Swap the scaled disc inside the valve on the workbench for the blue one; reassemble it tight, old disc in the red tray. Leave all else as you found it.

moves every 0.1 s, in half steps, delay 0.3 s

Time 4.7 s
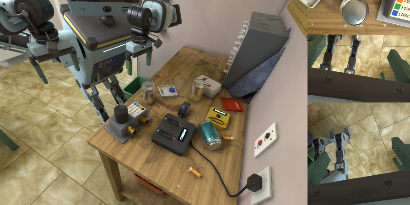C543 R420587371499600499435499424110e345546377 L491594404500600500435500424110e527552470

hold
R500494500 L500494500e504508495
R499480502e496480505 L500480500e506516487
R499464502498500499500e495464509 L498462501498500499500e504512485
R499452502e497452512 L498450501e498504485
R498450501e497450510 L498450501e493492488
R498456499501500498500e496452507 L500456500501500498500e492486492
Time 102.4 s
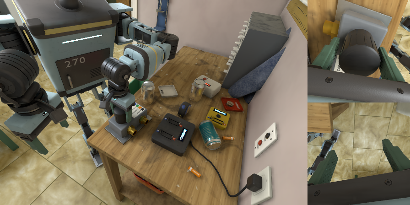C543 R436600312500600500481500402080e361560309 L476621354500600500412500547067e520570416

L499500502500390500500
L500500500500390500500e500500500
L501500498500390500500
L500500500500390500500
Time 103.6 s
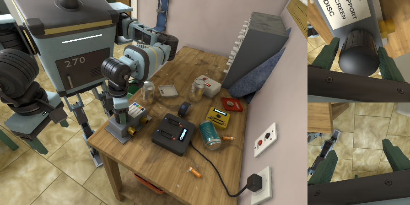C543 R436599312500600500481500402080e361560309 L476621354500600501541501409064e520571417

L500500500500568500490e502492501
L502500501500594500490
L502500501500604500500
L502500501499606502500
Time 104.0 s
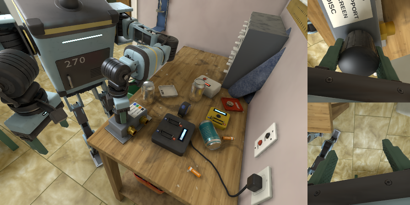C543 R436599311500600500481500402080e361560309 L476621354500600501535501406054e519572416

L502500501499606502500e502496501
L502500501499606502500
L500500503499606502500
L500500503502606501500
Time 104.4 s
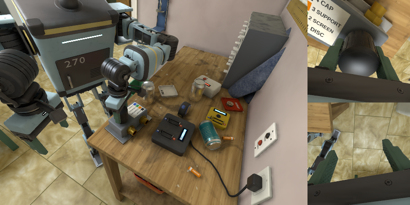C543 R436599311500600500481500402080e361560309 L476621354500600500462500408054e520571416

L502500501502606501500e502494501
L502500501502606501500
L502500501502606501500
L502500501502608501500
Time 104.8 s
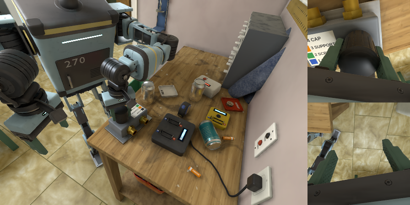C543 R436599311500600500481500402080e361560309 L476621353501600500407501464054e520571416

L502500501502608501500e502496501
L502500501502606501500
L503500502502606501500
L503500502503606500500
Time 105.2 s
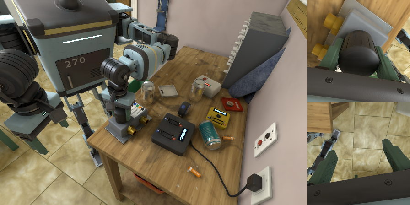C543 R436599311500600500481500402080e361560309 L476621353501600499410501543054e520571417

L503500502503606500500e498494499
L503500502503606500500
L503502502503606500500
L504504501503606500500e498498499
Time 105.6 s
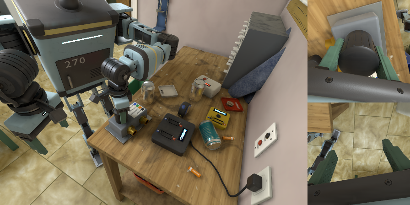C543 R436599311500600500481500402080e361560309 L476621354500600499469501595054e520570417

L503508500501606498500
L503510500501606498500
L503514500501606498500
L503516500501606498500e500500500
